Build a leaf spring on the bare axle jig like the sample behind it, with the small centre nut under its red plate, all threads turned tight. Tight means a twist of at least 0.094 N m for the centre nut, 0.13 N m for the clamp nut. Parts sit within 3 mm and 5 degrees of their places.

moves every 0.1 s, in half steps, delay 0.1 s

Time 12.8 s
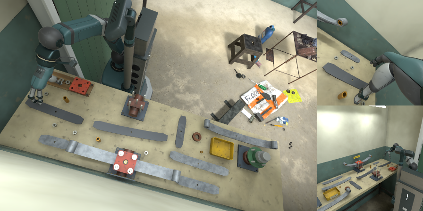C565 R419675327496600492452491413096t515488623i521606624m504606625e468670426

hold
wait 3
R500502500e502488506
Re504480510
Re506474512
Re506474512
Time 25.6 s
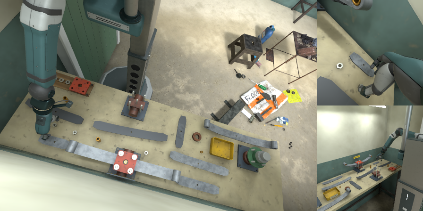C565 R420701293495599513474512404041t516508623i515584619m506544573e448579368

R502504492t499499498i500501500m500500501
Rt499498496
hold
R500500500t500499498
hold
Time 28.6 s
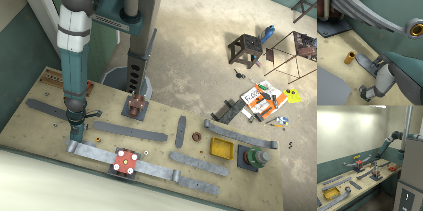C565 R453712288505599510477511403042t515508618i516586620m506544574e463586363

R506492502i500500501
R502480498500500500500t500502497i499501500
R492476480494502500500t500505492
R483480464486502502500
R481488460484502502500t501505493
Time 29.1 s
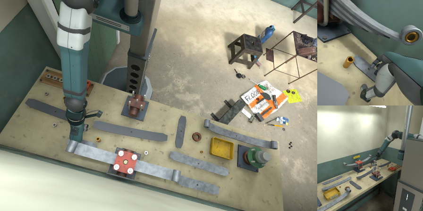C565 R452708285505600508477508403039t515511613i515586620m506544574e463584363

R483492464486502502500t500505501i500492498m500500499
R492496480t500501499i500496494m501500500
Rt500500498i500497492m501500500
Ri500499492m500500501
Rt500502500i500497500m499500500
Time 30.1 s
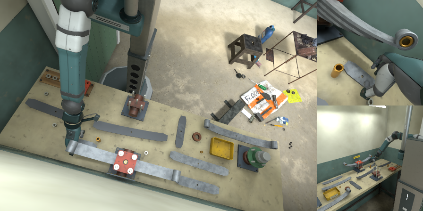C565 R450707279503600500476501403029t515517607i516578608m506543574e462587363

R504496510502500500500t500496505i499506508
R508490520508500498500t500492510i500505510
R512486528512500498500
R512484528512500498500i500503504
R512488528512500498500t500499502
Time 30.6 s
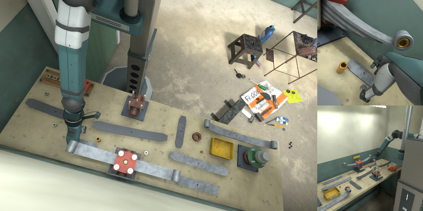C565 R451705283505600505476506403041t515508617i515584618m506544574e463583363

R510488524510500498500
R508494514t500499501
R504496506504500500500
hold
hold
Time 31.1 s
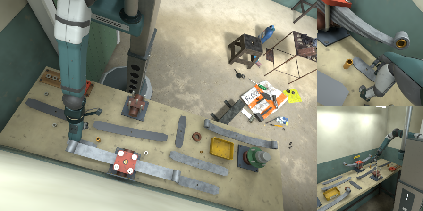C565 R453703287506599512476513404043t516507618i515587620m506544574e464578364

hold
R500514500
R500528500
R500536500
R500536500
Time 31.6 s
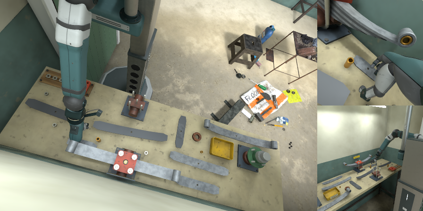C565 R453707287506599512476513404043t516507618i515587620m506544574e464581363

R500530500
R502524500
R502514502
hold
R502512512502500500500
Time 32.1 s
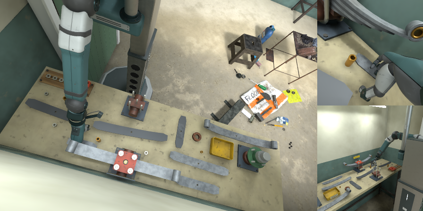C565 R453712287506599510476511404042t516507618i515585619m506544574e463586363

R504512520i501503501
hold
R504508512t499503497i500495494
R502498506t499505492i500492493
R500482498502500500500t500505492i500495498
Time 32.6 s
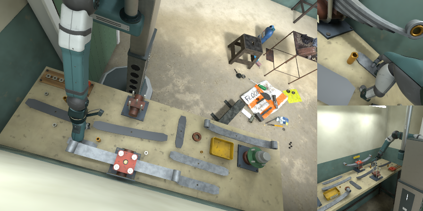C565 R454712289506599510476511403040t515509617i515585616m506544574e463585363

R494472478494500502500t501504493i500502504
R487478462486502502500t500502501i500496498
R483488456484502502500t501508502i502487494m500500497
R485494462486502502500t501501498i501496493m500500499
R492496480t500506496i500497501m500500499
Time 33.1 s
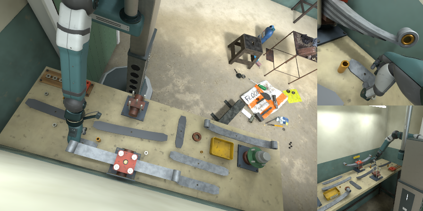C565 R451708281504600502475503403027t516517612i516575611m506544573e463585363

Rt500497497i500504498m500500502
Ri500503498
R500500500m500500501
hold
hold
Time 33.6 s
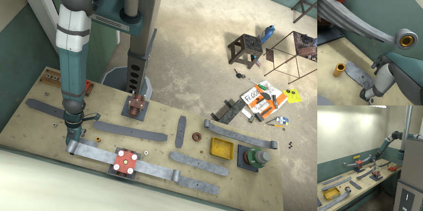C565 R450707280504600500475501403032t516515608i516579608m506544574e463586363

hold
R502512498
R506526498
R508536498500502498500
R506536498
R504532500
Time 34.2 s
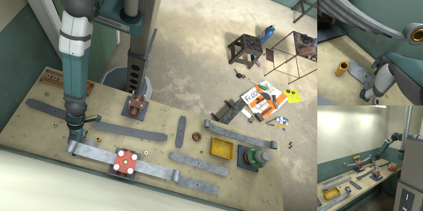C565 R451713279505600500475501403032t516515608i516579608m506544574e463590362

R502526500t500504499i500495499
R502522500t500505499
R502520502
R500516502t500498500i501495500
R500516500t501505499i501496499
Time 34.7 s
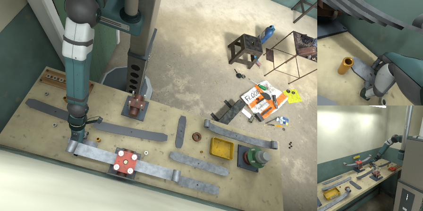C565 R452717279505600499474500403027t516517607i516575607m506544574e463596362

Rt501513497i501489496m500500497
Rt502521494i503483493
Rt502522494i503481492m500500497
Ri504480492m500500497
Rm500500497
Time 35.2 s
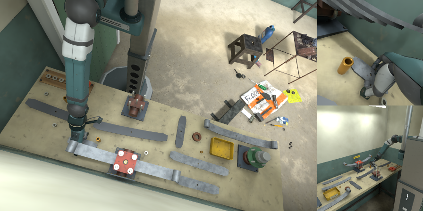C565 R452717279505600499474501403025t516519606i516574607m506544571e463596362

R500508502m500500497
R500502502
R500492502m500500497
R500480502
R502460502t502522492m500500497
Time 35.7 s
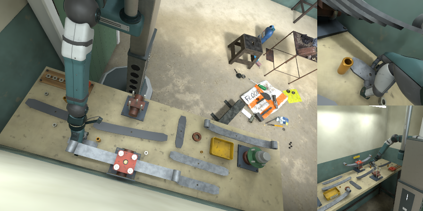C565 R452717279505600500474501403025t516519607i519573607m506544566e463595362

R502446506
R508436528m500501498
R515434554
R519432572
R521436578500500498500
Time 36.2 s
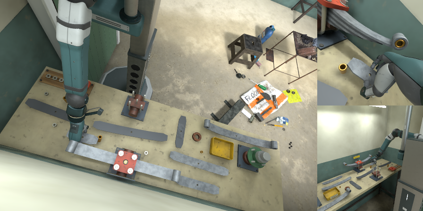C565 R454702286505600499475500403025t516519608i519573608m506545563e464579364

R523446584
R524458590
R526476596
R528490598
R530494595502498500500
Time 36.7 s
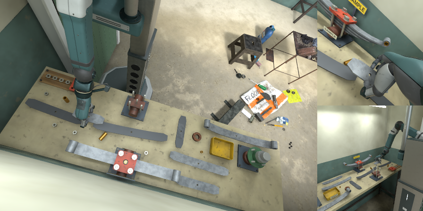C565 R460692309506600498474500403025t516519608i519573608m506545563e466559370

R532486591502498500500
R525462582502498498500
R519438570
R513430560
R511434554
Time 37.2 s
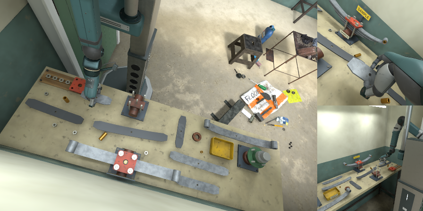C565 R466683330507600499476500403025t516519608i519573608m506545563e468546377

R507452540
R504470524
R502486510
hold
hold
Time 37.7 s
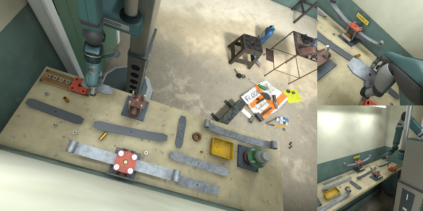C565 R467674337507600499476501403025t516519608i519573608m506545563e470535385

B499500500
B492500500
B478500500
R504498500 B463500500
Rt503522491m500500499 B450500500
B442500499
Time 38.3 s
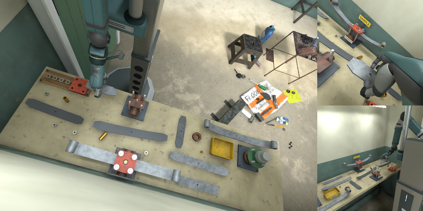C565 R474674335507600499476501403025t516519608i519573608m506545563e478535383

B439500499
B442500499
B449500500
B460500500
B475500500
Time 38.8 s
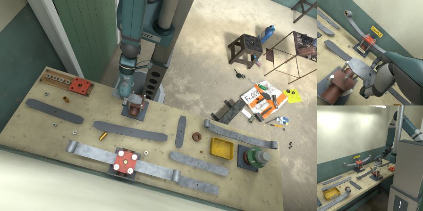C565 R504674328507600499476501403025t518519608i519574608m506545562e506535376

hold
hold
hold
hold
hold
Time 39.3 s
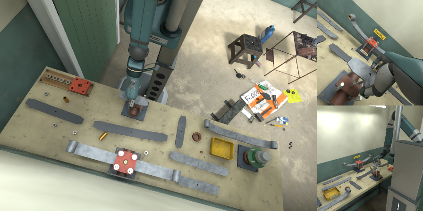C565 R509674327507600499475501403025t518519608i519574608m506545562e512535375

hold
hold
hold
hold
hold
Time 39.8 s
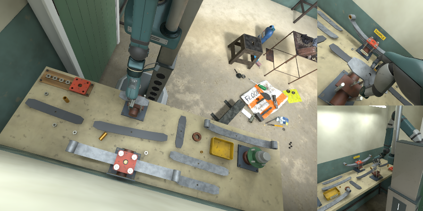C565 R509674327507600499476501403025t518519608i519574608m506545562e512535375

hold
hold
R508504508502500498500
R516512516504500498500
R520520520506500496500
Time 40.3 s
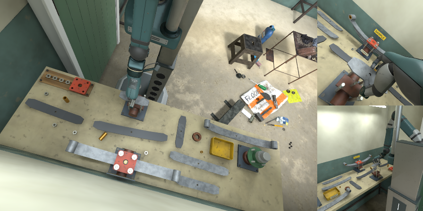C565 R510674327507600500475502403025t518519608i519574608m506545562e512536374

R518526520506500496500
R512530512
R506530506
R502530502
R500530502
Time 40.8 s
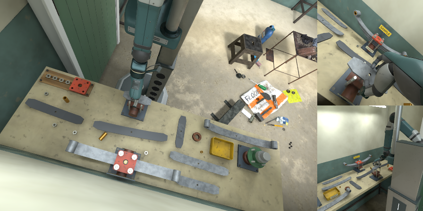C565 R513682331510599503476506403025t518519608i519574608m506545562e513541370

R500532500
R500534500
R500538500
R500538500
R500532500
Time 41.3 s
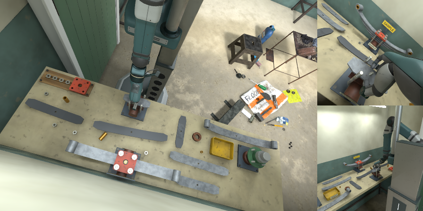C565 R514691331510599503476506403025t518519608i519574608m506545562e513549364

R500524502
R500512502
R500504502
hold
hold
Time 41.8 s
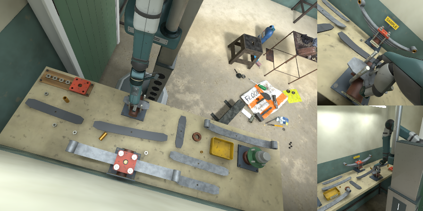C565 R514697331510599503476506403025t518519608i519574608m506545562e512555361

R500500500t500512496i500489497
Rt500499500i500499500
Rt500498500i500502500
Rt499496500i500504500
Rt499495501i499506501m500499503
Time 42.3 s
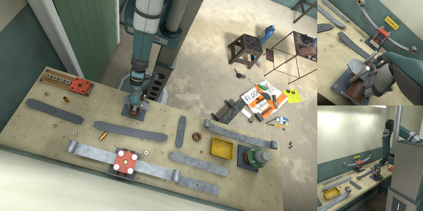C565 R513697331510599503476505403027t518518608i518574608m506545562e512555360

Rt499497500m500499507
Rt499499500i498502500m500498507
Rm500500506
Rm500500505
hold
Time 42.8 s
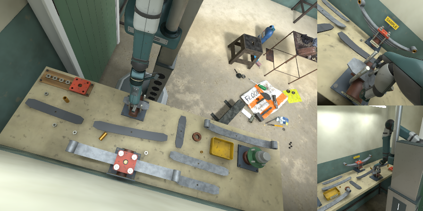C565 R514697331510599503476506403032t516514608i516579608m506543571e512555361

R500492500m500500502
R500478500
R500454502m500500501
R500426502
R500410494498506496500t499496508i499508514
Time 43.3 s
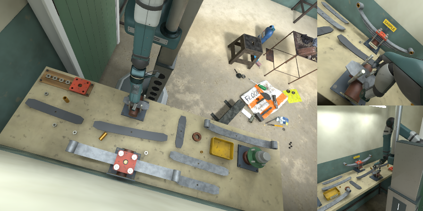C565 R513690331510599503476505403032t516514608i516579608m506543574e512550363

R502414484492516490500t499488515i499521517
R504430474484526482500t499476513i500524510
R503446468480532476500t498479506i501514501
R505464472478536472500t501487500
R506482484477536470500t500495499
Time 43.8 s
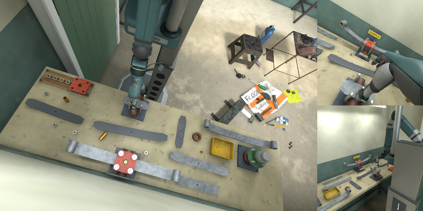C565 R514671325522597488457499410069t514491624i515605624m506543574e514535374

R508498490475534470500
R508506488475532468500
R508512484477530468500
R508516480477528466500
R506516482479524470500
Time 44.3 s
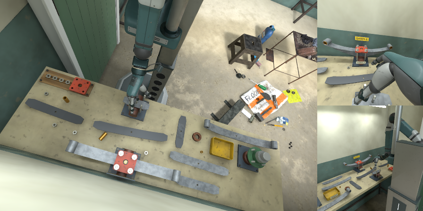C565 R517671320540583461432498426072t515487623i515605624m506543574e514541369

R504512488486516480500
R502506494492508488500
hold
R500500500
hold
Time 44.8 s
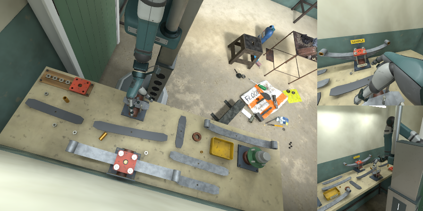C565 R518673317546573449425501434072t515487623i515605624m506543574e514548364

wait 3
B493500500
B482500500
B468500500
B456500500
B446500500
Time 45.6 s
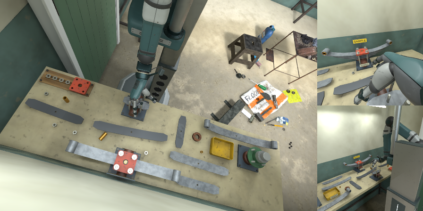C565 R524673316546573449425501434072t515487623i515605624m506543574e520548362

B439500501
B434500501
B433500500
B436500500
B440500500
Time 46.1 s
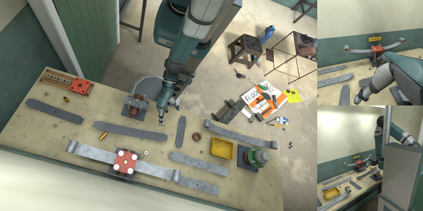C565 R555673308546573449425501434072t515487623i515605624m506543574e551548355

B448500500
B458500500
B470500501
B484500500
hold
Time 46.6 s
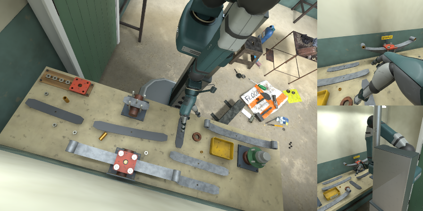C565 R580673302546573449425501434072t515487623i515605624m506543574e575548349

hold
hold
hold
hold
hold
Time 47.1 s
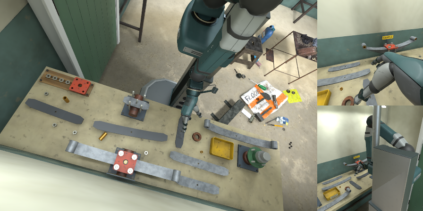C565 R580673301546573449425501434072t515487623i515605624m506543574e576548348

hold
hold
R500516500
R500538500
R498570500
